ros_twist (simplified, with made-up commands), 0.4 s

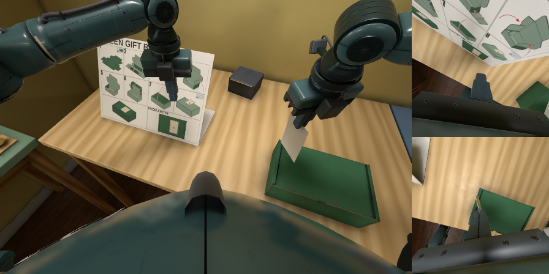R 386 -218 221, 16 -7 -98, 19 -98 10, 0. L 502 90 203, -1 1 -100, -1 -100 -1, 0. Base. Head 0 52. Camera 105 0 526, 62 0 -79, 0 -100 0

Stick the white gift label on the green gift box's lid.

right_twist: {linear: {x: 0.089, y: 0.042, z: -0.015}, angular: {x: -0.49, y: -0.85, z: 1.03}}
right_gripper: {position: 0.000}
left_twist: {linear: {x: 0.000, y: 0.000, z: 0.000}, angular: {x: 0.00, y: 0.00, z: 0.00}}
left_gripper: {position: 0.000}
cmd_vel: {linear: {x: 0.000, y: 0.000}, angular: {z: 0.000}}
head: {pan: 0.00, tilt: 0.00}
